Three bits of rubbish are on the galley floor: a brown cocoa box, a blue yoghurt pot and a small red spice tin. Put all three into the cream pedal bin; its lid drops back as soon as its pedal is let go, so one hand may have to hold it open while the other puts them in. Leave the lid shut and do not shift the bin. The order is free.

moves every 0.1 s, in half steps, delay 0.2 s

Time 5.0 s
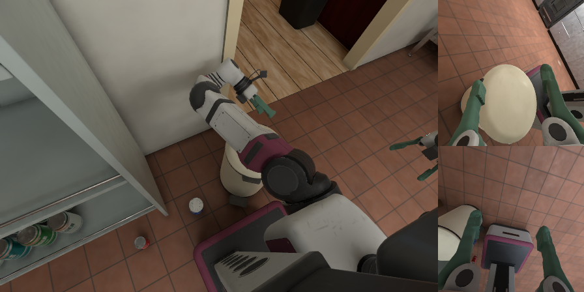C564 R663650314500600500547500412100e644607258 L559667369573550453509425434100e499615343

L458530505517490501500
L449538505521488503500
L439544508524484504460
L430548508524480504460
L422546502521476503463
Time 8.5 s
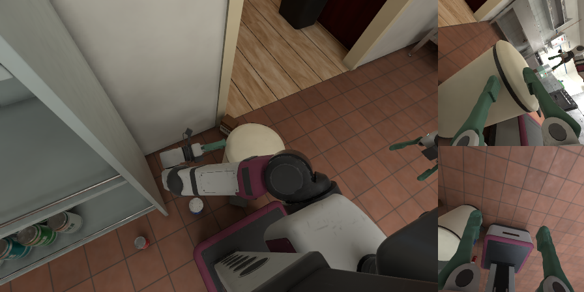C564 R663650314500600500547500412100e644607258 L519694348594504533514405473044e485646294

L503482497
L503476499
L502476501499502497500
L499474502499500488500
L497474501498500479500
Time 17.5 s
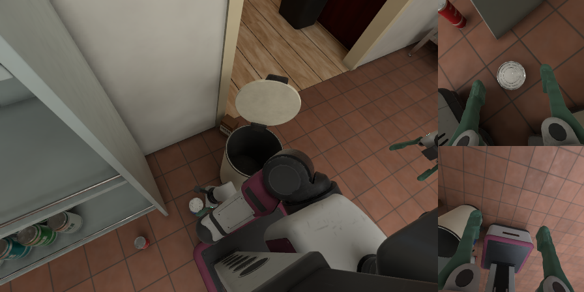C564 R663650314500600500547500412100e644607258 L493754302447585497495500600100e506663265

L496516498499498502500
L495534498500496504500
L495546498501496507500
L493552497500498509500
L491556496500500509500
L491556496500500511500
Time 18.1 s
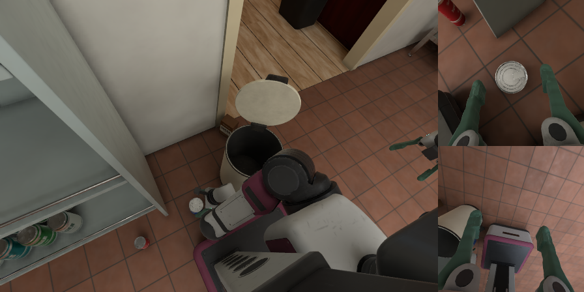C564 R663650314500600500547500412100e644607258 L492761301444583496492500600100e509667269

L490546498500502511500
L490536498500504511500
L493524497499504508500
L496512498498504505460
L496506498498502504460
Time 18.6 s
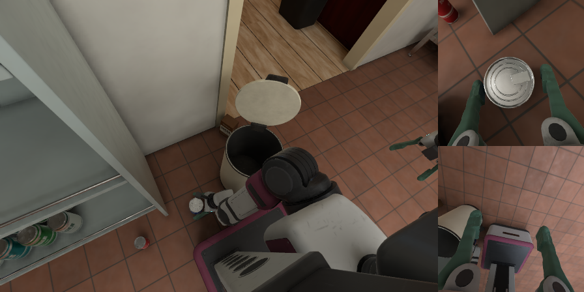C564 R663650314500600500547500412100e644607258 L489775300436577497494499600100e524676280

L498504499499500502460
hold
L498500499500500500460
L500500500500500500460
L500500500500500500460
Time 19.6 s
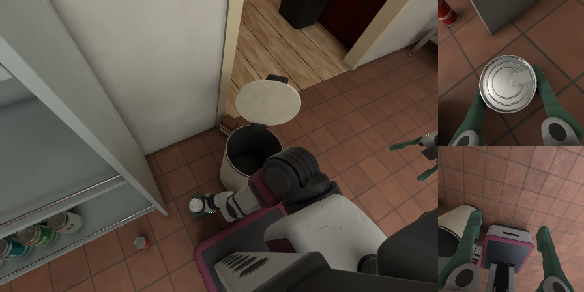C564 R663650314500600500547500412100e644607258 L488777300433574497495500600070e529678284

hold
hold
L497486503
L490468507502502501500
L481450509504502502500
L475438511505502504500
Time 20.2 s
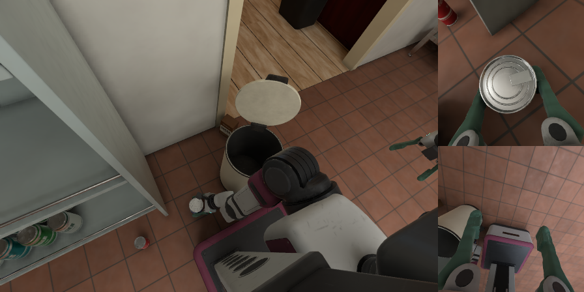C564 R663650314500600500547500412100e644607258 L488776300433575497495500600070e527677282

L470424517505504504500
L470412522506508505500
L473404525506510507500
L477400527505510509500
L484398530507512508500
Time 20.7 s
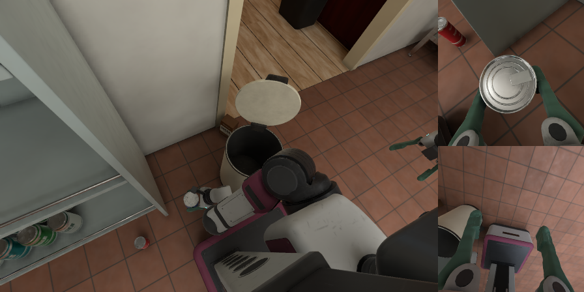C564 R663650314500600500547500412100e644607258 L482757305432573503499496600070e509667270

L492398532507514508500
L499398532507514510500
L506398536507514510500
L514400537507516510500
L522402539507520510500
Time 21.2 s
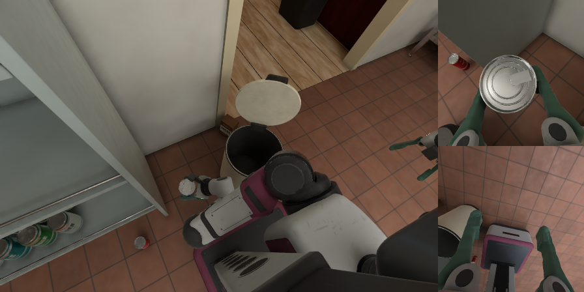C564 R663650314500600500547500412100e644607258 L479728313429568515511490599070e497654262

L531406543507522510500
L538410546507522508500
L548416548509522509500
L556422550510522511500
L563428550510522511500
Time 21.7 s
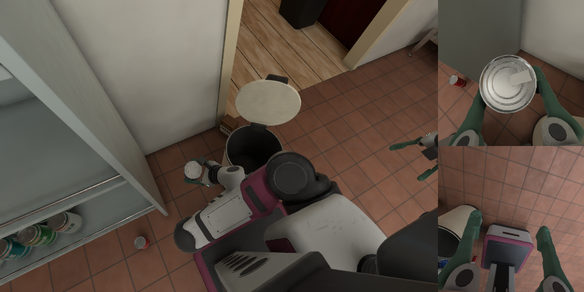C564 R663650314500600500547500412100e644607258 L487702324429562532530486594070e492648260

L569434551510524511500
L576440550508522510500
L583448549507520510500
L591462546502520505500
L596476541497520503500
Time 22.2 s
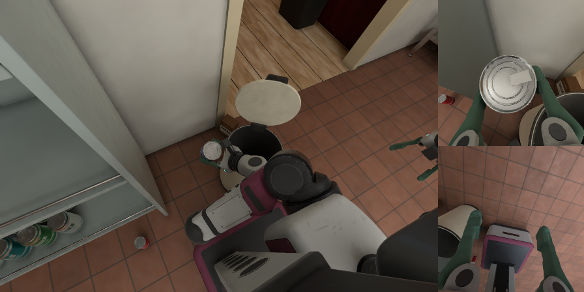C564 R663650314500600500547500412100e644607258 L505682337433552552551482584070e500659266

L588498533490522498500
L578518527482524492500
L562534517475524488500
L549546509474522486500
L539552500474520486500
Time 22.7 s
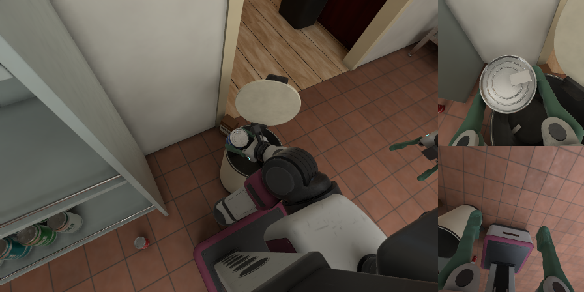C564 R663650314500600500547500412100e644607258 L530678347444556561567487573070e520675279

L533558495474520486500
L528564491474522486500
L526572492475522488500
L524580504483526494500
L523584517492530499500
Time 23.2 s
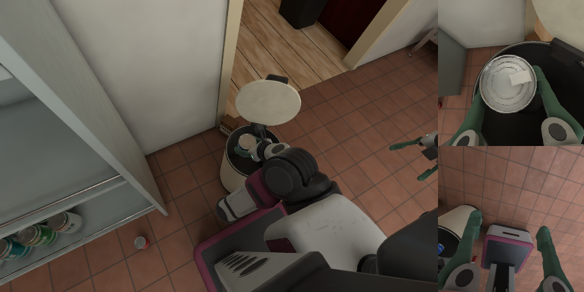C564 R663650314500600500547500412100e644607258 L540694347464577553580496560070e520675280

L516576527502528501500
L510562531507522503500
L505548527507514503500
L500536520504508502500
L498518510502504501500
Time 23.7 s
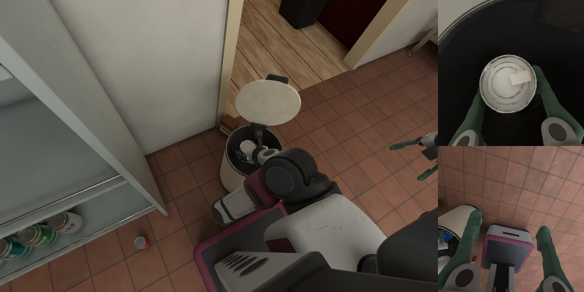C564 R663650314500600500547500412100e644607258 L546715352477580555592499540069e517673279

L500504504
hold
L500498500
L500498500500500500528
hold
L500496500
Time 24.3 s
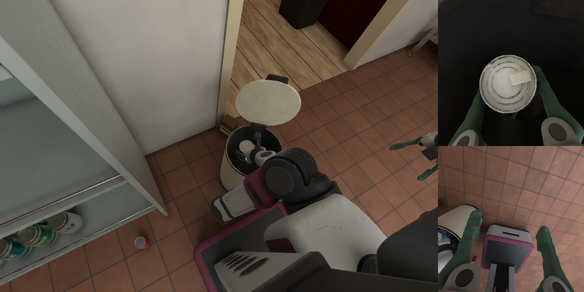C564 R663650314500600500547500412100e644607258 L546721355478579557593500536070e516673281

L500494500
L501494498
L503484493498502504500
L507468490499506508500
L507456490497512512500
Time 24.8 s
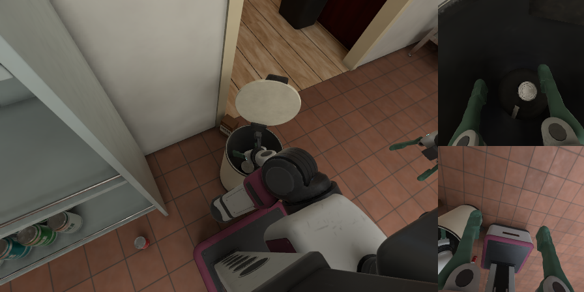C564 R663650314500600500547500412100e644607258 L546719355478579557593500536097e516673281

L505452489493514516500
L501448487490516522500
L495444487488518525500
L480438482488512527500
L462436476491504529476
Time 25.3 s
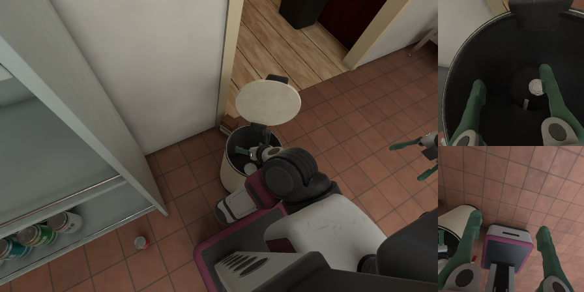C564 R663650314500600500547500412100e644607258 L547706351473579555596517523098e519674279

L446444473499490522500
L436454476510474511500
L439466479515468505500
L447476482517468501500
L450482484521470498500
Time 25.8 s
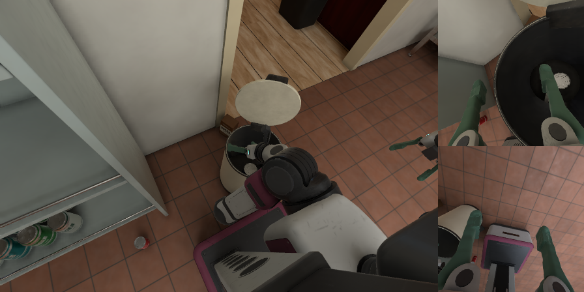C564 R663650314500600500547500412100e644607258 L534691345456573552589533530096e519674279

L452484485521470498500
L455488484521470497500
L455492482521472497500
L456496480520472496500
L455498477519470493500
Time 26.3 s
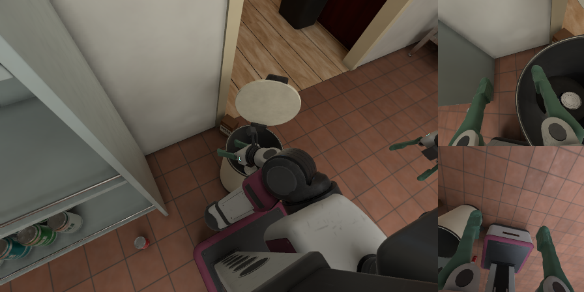C564 R663650314500600500547500412100e644607258 L521687340443565550577521560074e511670275

L454500475519470493500
L455504473518470495500
L456512467514468493500
L454518461510468492500
L453524454507466494500
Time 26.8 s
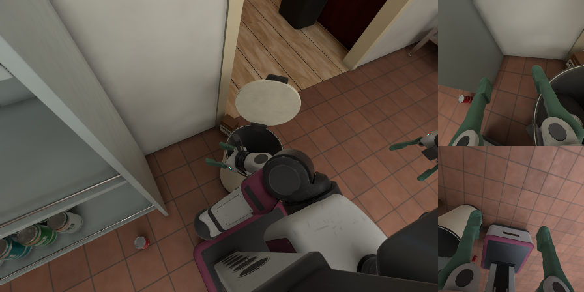C564 R663650314500600500547500412100e644607258 L508687334433560543557505582074e504663268

L452530447502466495500
L454534442498466495500
L456536438494464495500
L458536433490464498500
L460536429489466500500
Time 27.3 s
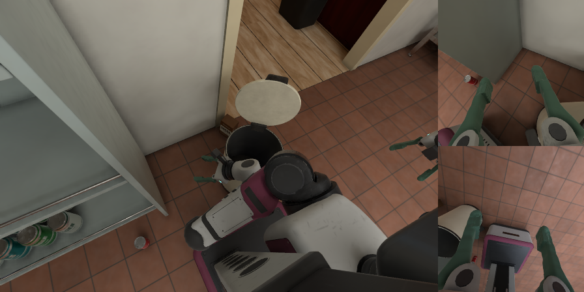C564 R663650314500600500547500412100e644607258 L494695319426563522527499596074e498655261

L461536427488466501500
L461536425486468502500
L462536424486468502500
L460536423487466505500
L457538421488466508500
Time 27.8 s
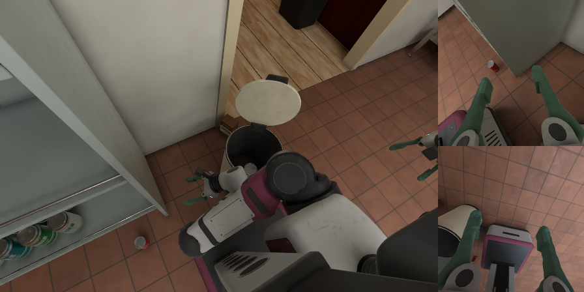C564 R663650314500600500547500412100e644607258 L483706299423563490495510599074e496650257

L455540420491468509500
L452540421495470511500
L448540421498470514500
L441538427501474516500
L437536436506478516500
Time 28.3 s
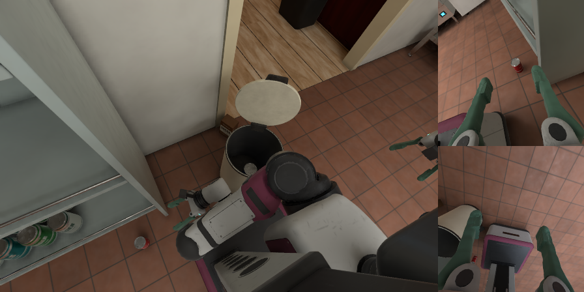C564 R663650314500600500547500412100e644607258 L469717277425553461463515592074e494647256

L439532450509486515500
L446528464509492513500
L454522475511496509500
L464516483508498506500
L481508494505500502500
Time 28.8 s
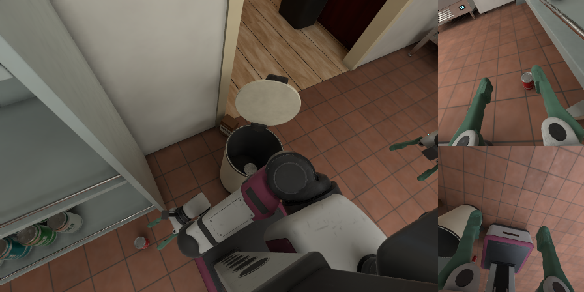C564 R663650314500600500547500412100e644607258 L453726262425544452447503585074e495649257

L496502500
hold
hold
hold
R500508500e500508500 L500508500e502508501
R500520500e500522500 L500520500e502522501
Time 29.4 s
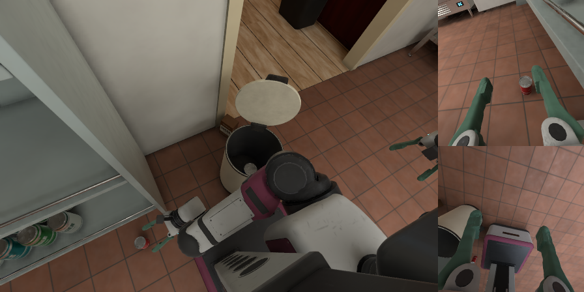C564 R663650314500600500547500412100e644607258 L449727261424545453447499585074e495649258

R500534500e500536500 L500534500e502536501
R500546500e500546500 L500546500e503546503
R500550500e500550500 L500550500e504550506
R500544500e500544500 L502544501e503544503
R500536500e500536500 L500536500e500538500
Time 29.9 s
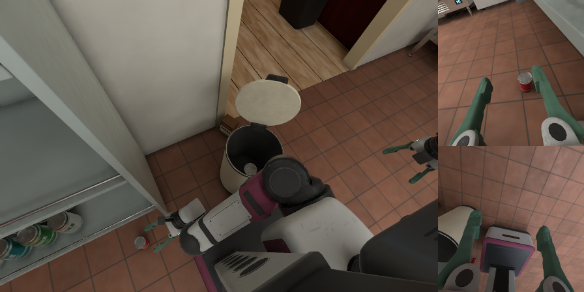C564 R663659314500600500547500412100e644614258 L449736260424545453447499585074e495656258

R500534500e500536500 L500534500e498536499
R500538500e500540500 L500538500e500540500
R500540500e500540500 L500538500e500540500
R500538500e500538500 L500538500e500540500
R500536500e500536500 L500536500e500538500
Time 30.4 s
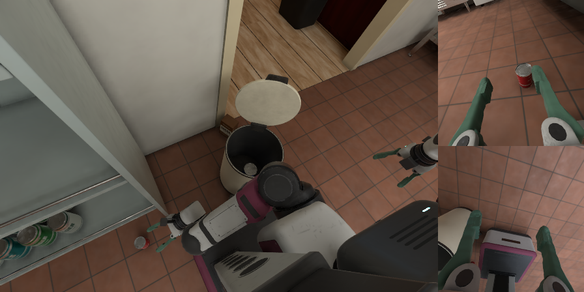C564 R663670314500600500547500412100e644625258 L449748260424545453447499585074e496668258

R500536500e500538500 L500538500e500538500
R500532500e500534500 L500532500e497534497
R500518500e500522500 L500518500e494522493
hold
hold
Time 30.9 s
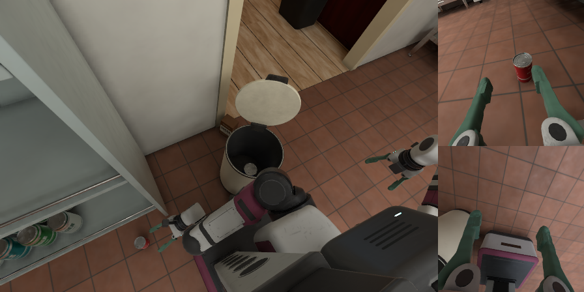C564 R663680314500600500547500412100e644636258 L449757260424545453447499585074e495678258

hold
hold
R500502500
L493506501501502498504
L481514502502506495500
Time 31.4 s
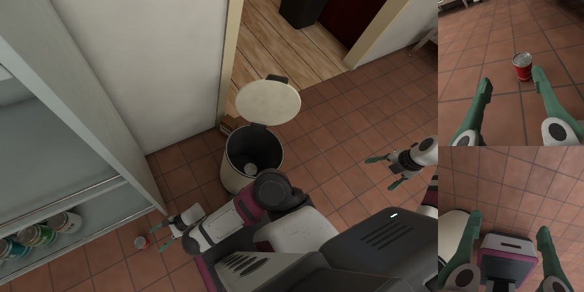C564 R663680314500600500547500412100e644637258 L449757260424545453447499585074e495679257

L470524504505508489500
L460532501507510485500
L455536497507512485500
L452538494507510485500
L456536491507508490500
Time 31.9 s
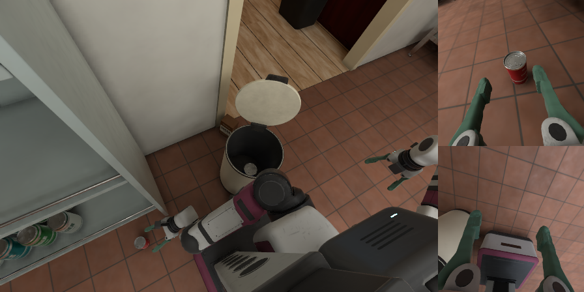C564 R663680314500600500547500412100e644636258 L441763261425553460453500588078e494679259

L462532487504504495500
L471526487
L480518491
L487510494500500500460
L495504498500500500460
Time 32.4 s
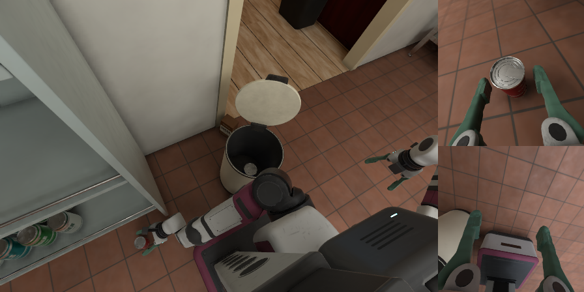C564 R663680314500600500547500412100e644636258 L430772258427558465457500590078e497686265

L498502499500500500460
hold
hold
L500500500500500500460
L501500498500500500460
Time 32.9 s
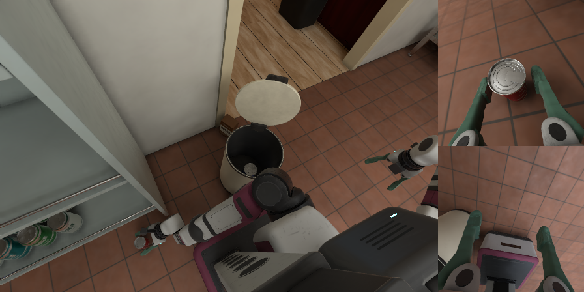C564 R663680314500600500547500412100e644636258 L429773257427558465457500590067e499688267

L500500500500500500460
L500500500500500500490
L500500500500500500490
L500500500500500500490
hold
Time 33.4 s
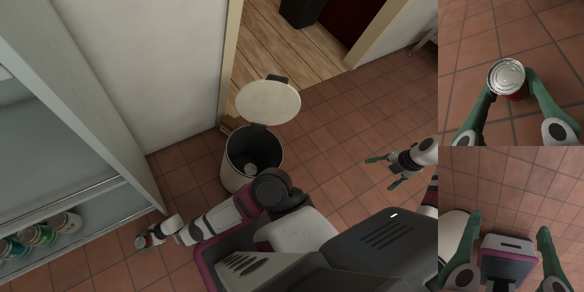C564 R663680314500600500547500412100e644636258 L429773257427558465457500590046e499688267

hold
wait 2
R500498500 L500496500
R500488500e500488500 L500488500e501486498
R500472500e500474500 L500474500e502474501
R500460500e500462500 L500460500e497458497
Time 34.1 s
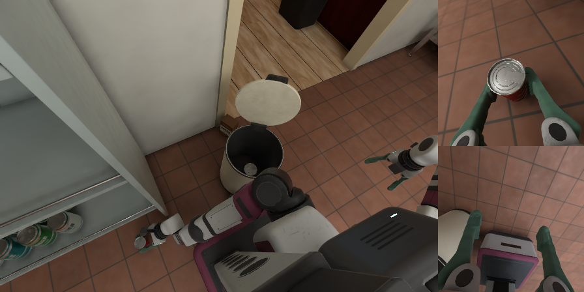C564 R663680314500600500547500412100e644636258 L429773257427558465457500590046e499688267

R501452498e500454500 L500448500e490444489
R501452498e500454500 L500450500e493448490
R500458500e500458500 L500458500e499458497
R500462500e500460500 L500462500e502464501
R500464500e500462500 L500464500e502464501
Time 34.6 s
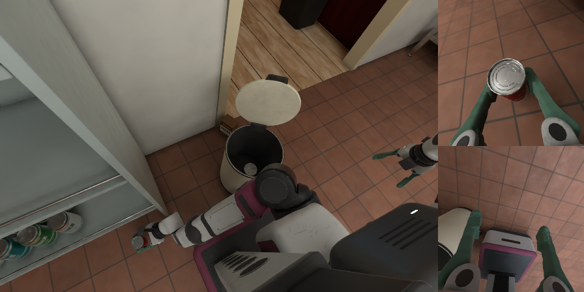C564 R663669314500600500547500412100e644626258 L429762257427558465457500590046e497676265

R500464500e500462500 L500464500e500464500
R500464500e500464500 L500464500e500464500
R500464500e500464500 L500462500e500462500
R500462500e500462500 L500462500e500460500
R500464500e500462500 L500462500e502464501
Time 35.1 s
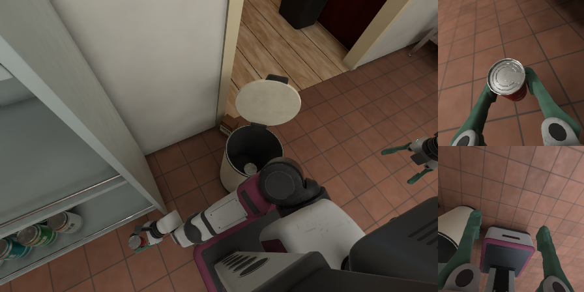C564 R663658314500600500547500412100e644615258 L429751257427558465457500590046e497666265

R500472500e500470500 L500472500e511476509
R500486500e500484500 L500486500e514490513
R500498500
hold
hold
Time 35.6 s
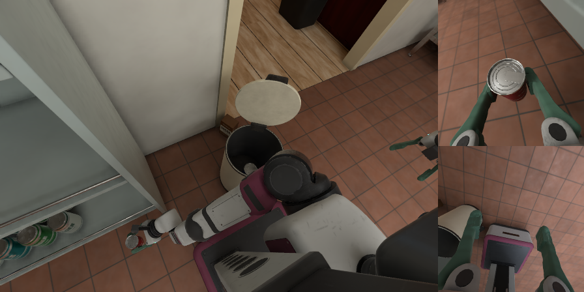C564 R663650314500600500547500412100e644607258 L429743257427558465457500590046e499658267

hold
L517492501
L539486502498498499500
L553478504497496501500
L565472507497494503500
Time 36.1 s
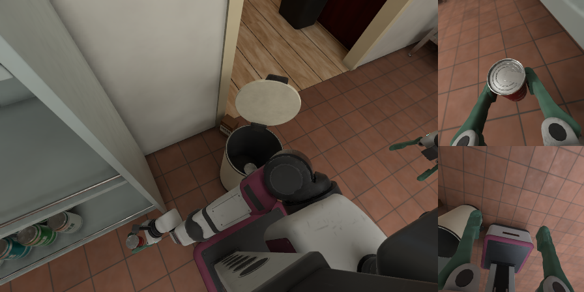C564 R663650314500600500547500412100e644607258 L431743257427558465457500590046e498657266

L577464515494494504500
L584456523492496503500
L583450535
L575446547495502502500
L567444561497508503500
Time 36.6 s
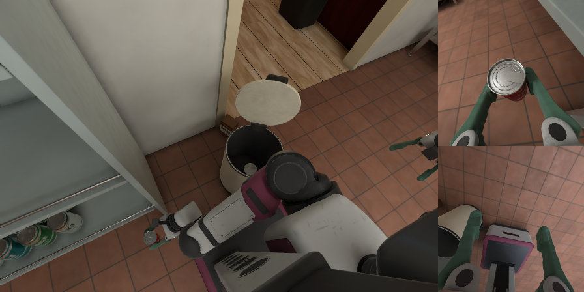C564 R663650314500600500547500412100e644607258 L450734261427556460454503589046e496649256

L557446572499514502500
L547448581504520502500
L538450590507524503500
L534452595509526504500
L532454598512528503500
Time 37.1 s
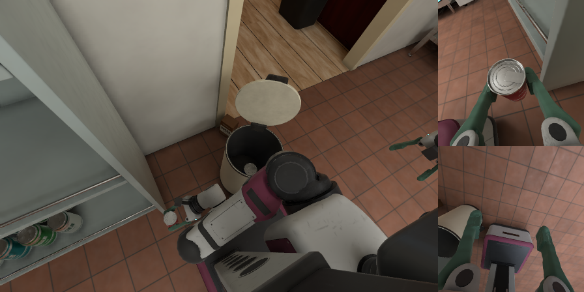C564 R663650314500600500547500412100e644607258 L468719279423555468463503593046e495647254

L531456600514530504500
L534456599515532505500
L537454598515532505500
L538454596515532505500
L541454593517534506500
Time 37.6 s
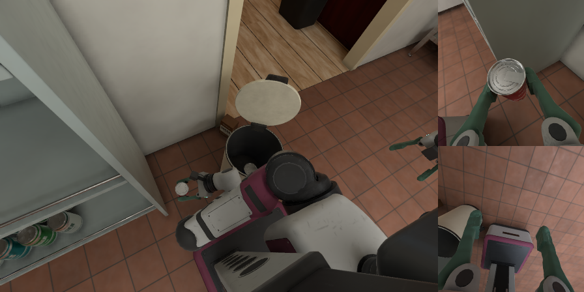C564 R663650314500600500547500412100e644607258 L478706305417555496489491599046e493650262

L545450589520534505500
L551448585520532505500
L556446580517532506500
L561444574517530506500
L567440566518530504500
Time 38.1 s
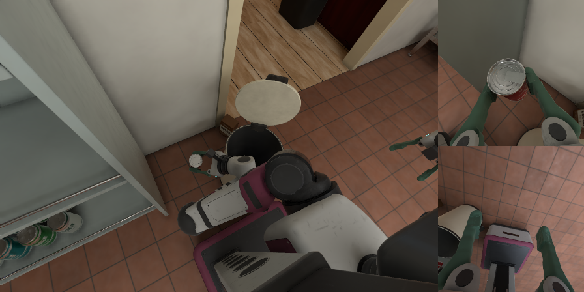C564 R663650314500600500547500412100e644607258 L490692331419550531520475595046e494655271

L575442552514530502500
L586448539510528498500
L589468521497526492500
L589492507484524491500
L581518501478524490500
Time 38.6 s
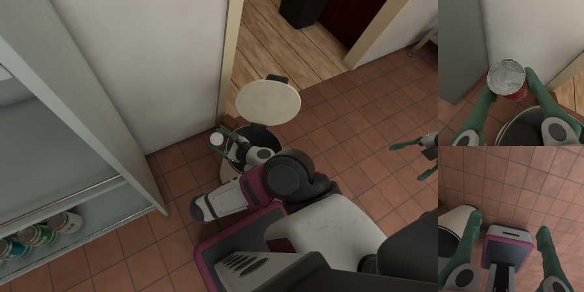C564 R663650314500600500547500412100e644607258 L511677347431543558545463581046e502664279

L570538501475524493500
L561552506474524495500
L555560510473526497500
L550570512472528498500
L544578514471526500500
